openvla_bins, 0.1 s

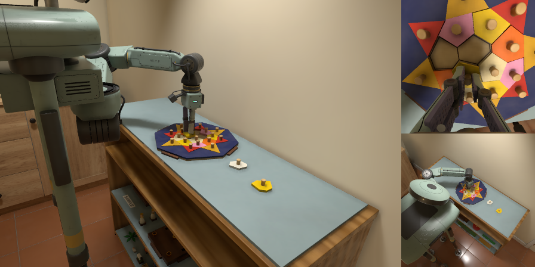R -41 -20 1025, -5 91 41, 38 39 -84, 11. Base. Camera 457, 5 -91 -41

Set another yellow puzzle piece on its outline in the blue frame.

128 129 129 128 128 128 0 128 128 128
